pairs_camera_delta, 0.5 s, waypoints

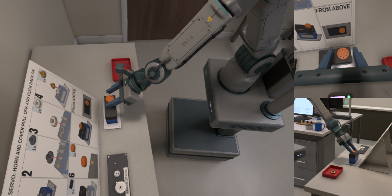R -138 -1 672, -77 37 52, -10 -87 48, 48. Camera 688, 9 -49 -87

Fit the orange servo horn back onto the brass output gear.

position x=+12 y=-13 z=-20 grip=+21
